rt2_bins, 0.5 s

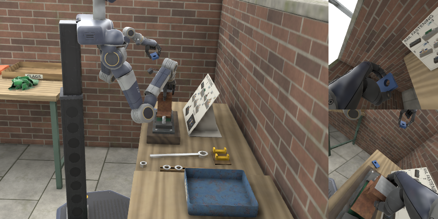R 395 9 205, 0 -1 -100, 26 97 -1, 39, tips 19 17 124, 20 75 125, 4 67 125, -12 73 122, -28 79 109. L 423 440 353, 34 23 -91, -94 4 -34, 38, tips 16 -19 124, 24 -72 126, 6 -72 125, -10 -43 56, -22 -42 51. Base. Camera -83 -1739 820, 25 90 -36, 97 -25 5

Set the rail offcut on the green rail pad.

0 125 130 122 128 129 133 193 128 128 128 128 128 128 128 128 128 128 128 128 128 128 128 128 128 128 128 128 128 193 128 128 128 128 128 128 128 128 128 128 128 128 128 128 128 128 128 128
